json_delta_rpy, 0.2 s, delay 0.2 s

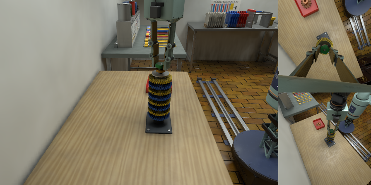R 837 300 310, 1 0 -100, -81 59 0, 42. Camera 876 1003 561, 6 -87 -49, -100 -6 -2

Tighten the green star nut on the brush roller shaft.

{"arm": {"position": {"x": -0.1, "y": 0.3, "z": 0.0}, "grip": 0.38}}
